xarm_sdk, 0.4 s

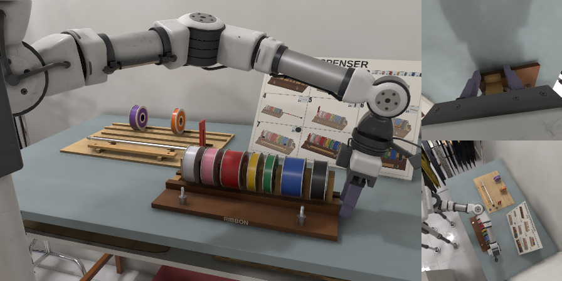R 612 -440 26, -2 20 -98, -99 -14 -1, 52. Base. Camera -62 -500 383, 83 45 -33, 47 -88 -2
arm.set_servo_cartesian([612.5, -439.9, 26.3, -179.3, 11.8, -82.0])
arm.set_gripper_position(399)
base.move(0.0, 0.0, 0.0)

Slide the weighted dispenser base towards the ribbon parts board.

arm.set_servo_cartesian([608.2, -402.4, 25.7, -179.4, 13.0, -82.3])
base.move(0.0, -0.1, 0.0)
